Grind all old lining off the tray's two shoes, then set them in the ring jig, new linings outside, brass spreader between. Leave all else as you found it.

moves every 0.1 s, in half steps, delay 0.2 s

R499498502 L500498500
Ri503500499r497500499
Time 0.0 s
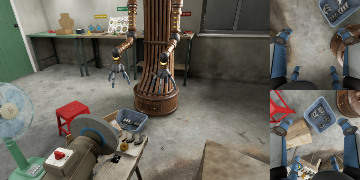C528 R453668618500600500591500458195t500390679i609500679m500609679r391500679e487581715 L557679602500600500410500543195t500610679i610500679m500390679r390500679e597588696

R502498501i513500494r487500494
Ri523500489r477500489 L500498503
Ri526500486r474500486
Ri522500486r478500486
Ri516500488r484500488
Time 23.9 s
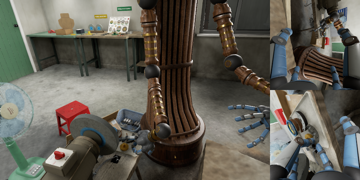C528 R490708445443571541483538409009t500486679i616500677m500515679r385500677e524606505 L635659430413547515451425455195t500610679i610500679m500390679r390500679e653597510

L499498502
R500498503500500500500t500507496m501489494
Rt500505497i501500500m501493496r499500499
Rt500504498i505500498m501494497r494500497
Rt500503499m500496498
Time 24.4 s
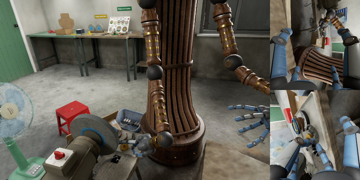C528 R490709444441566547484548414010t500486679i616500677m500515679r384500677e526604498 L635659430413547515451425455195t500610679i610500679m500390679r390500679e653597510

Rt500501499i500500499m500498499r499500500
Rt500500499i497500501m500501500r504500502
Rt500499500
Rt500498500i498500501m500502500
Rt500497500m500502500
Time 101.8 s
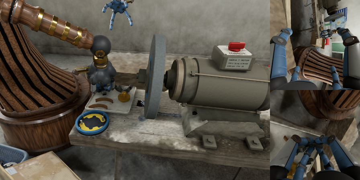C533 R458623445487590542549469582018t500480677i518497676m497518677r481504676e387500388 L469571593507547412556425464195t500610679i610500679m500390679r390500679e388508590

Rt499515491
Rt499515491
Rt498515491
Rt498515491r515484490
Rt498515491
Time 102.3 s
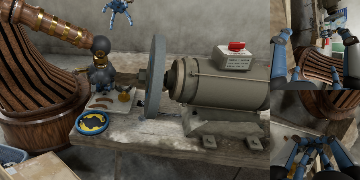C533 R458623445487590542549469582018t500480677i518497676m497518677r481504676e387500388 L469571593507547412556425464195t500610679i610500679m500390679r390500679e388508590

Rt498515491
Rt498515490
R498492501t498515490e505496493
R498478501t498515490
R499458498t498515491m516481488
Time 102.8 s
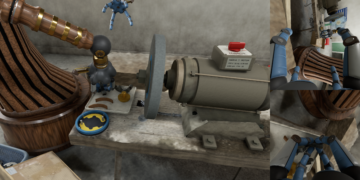C533 R458623445487590542549469582018t500480676i518497676m497518677r481504676e387500387 L469571593507547412556425464195t500610679i610500679m500390679r390500679e388508590

R499434498t498515491
R504416499497500500500t498515491
R514408498492502499500t498515491
R532406494483504501500t498515491
R553408489472506501500t498515491e543488479
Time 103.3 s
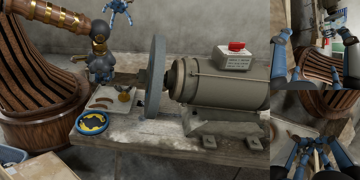C533 R460605445488591539549471582018t500480676i518497676m497518677r481504676e383494381 L469571593507547412556425464195t500610679i610500679m500390679r390500679e388508590

R572412486463508500500t498515491e569496489
R581414484457508499500t498515491
R582416485455508499500t498516491
R582416485455510496500t498516491
R581416484455510496500t498516491
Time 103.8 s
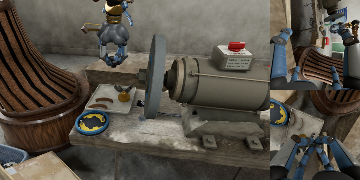C533 R479582439489599507555500583018t500480676i518497676m497518677r481504676e400493378 L469571593507547412556425464195t500610679i610500679m500390679r390500679e388508590

R581418484454510495500t498516490
R582418485455508493500t498516490e623490527
R581418484455508493500t498516490m515481488e625480527
R576422485457508492500t498516490e626466525
R563436488462506493500t498516490e626436506
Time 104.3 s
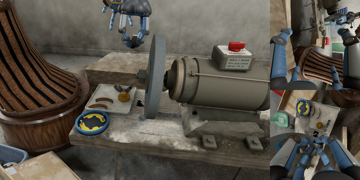C533 R501559433492594468563530572018t500480676i518497676m497518677r481504676e430491384 L469571593507547412556425464195t500610679i610500679m500390679r390500679e388508590

R553446489468504493500t498516490e630406492
R549450487471504493500t498516490e625396496
R547460481474506494500t498516490e605410506
R545476472476506494500t498516490e578432515
R527500470483502496500t498516490e532476513
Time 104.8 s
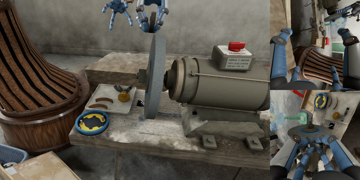C533 R517545428495581441569545557018t500480676i518497676m497518677r481504676e462469384 L469571593507547412556425464195t500610679i610500679m500390679r390500679e388509590

R506518474493500498500t498516490e492516506
R494518484t498516490e483524501
Rt498516490
Rt498516490
Rt498516490
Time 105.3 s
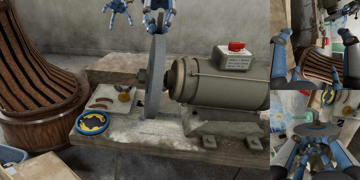C533 R521547422496576436570548552018t500480676i518497676m497518677r481504676e464468385 L469571593507547412556425464195t500610679i610500679m500390679r390500679e387509590

Rt498516490
Rt498516490
R496496501t498516490
Rt498516490i483516489
Rt498516490
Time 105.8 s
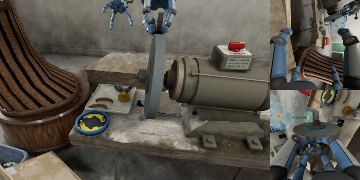C533 R521547422496576436570548552018t500480676i518497676m497518677r481504676e464468385 L469571593507547412556425464195t500610679i610500679m500390679r390500679e387509590

Rt498516490
Rt498516490
Rt498516490
Rt498516491
Rt498516491
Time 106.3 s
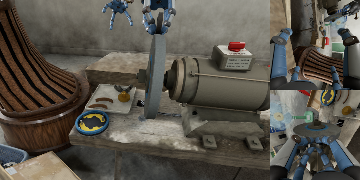C533 R520547422496576436570548552018t500480676i518497676m497518677r481504676e464468385 L469571593507547412556425464195t500610679i610500679m500390679r390500679e387509590

Rt498516490
Rt498516490
Rt498516490
Rt498516490
Rt498516490
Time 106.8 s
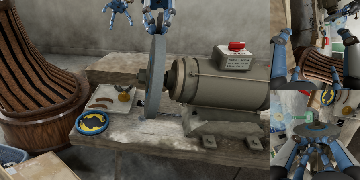C533 R520547422496576436570548552018t500480676i518497676m497518677r481504676e464468385 L469571593507547412556425464195t500610679i610500679m500390679r390500679e387509590

Rt498516490
Rt498516490
Rt498516490
Rt498516490
Rt498516490
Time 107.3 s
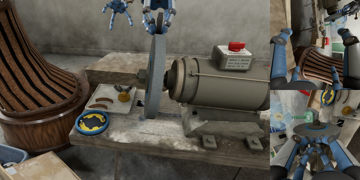C533 R520547422496576436570548552018t500481676i518497676m497518677r481504676e464468385 L469571593507547412556425464195t500610679i610500679m500390679r390500679e387509590

Rt498516490
Rt498516490
Rt498516490
Rt498516490
Rt498516490
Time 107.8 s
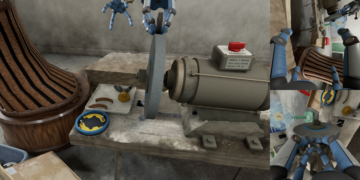C533 R520547422496576436570548552018t500481676i518497676m497518677r481504676e464468385 L469571593507547412556425464195t500610679i610500679m500390679r390500679e387509590

Rt498516490
Rt498516490
Rt498516490
Rt498516490
Rt498516490
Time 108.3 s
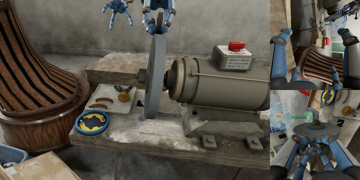C533 R520547422496576436570548552018t500481676i518497676m497518677r481504676e464468385 L469571593507547412556425464195t500610679i610500679m500390679r390500679e387509590

Rt498516490
Rt498516490
Rt498516490
Rt498516490
Rt498516490
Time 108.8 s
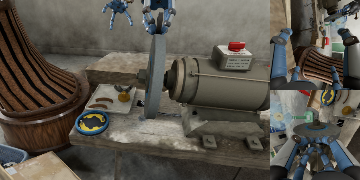C533 R520547422496576436570548552018t500481676i518497676m497518677r481504676e464468385 L469571593507547412556425464195t500610679i610500679m500390679r390500679e387509590

Rt498516490
Rt498516490
Rt498516490
Rt498516490
Rt498516490
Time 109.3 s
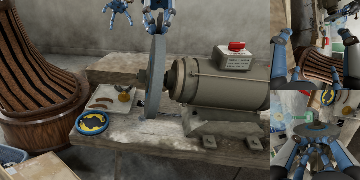C533 R520547422496576436570548552018t500481676i518497676m497518677r481504676e464468385 L469571593507547412556425464195t500610679i610500679m500390679r390500679e387509590

Rt498516490
Rt498516490
Rt498516490
Rt498516490
Rt498516490
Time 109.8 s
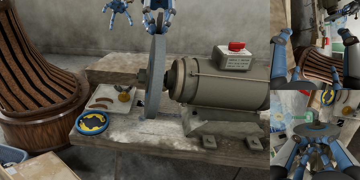C533 R520547422496576436570548552018t500481676i518497676m497518677r481504676e464468385 L469571593507547412556425464195t500610679i610500679m500390679r390500679e387509590

Rt498516490
Rt498516490
Rt498516490
Rt498516490
Rt498516490
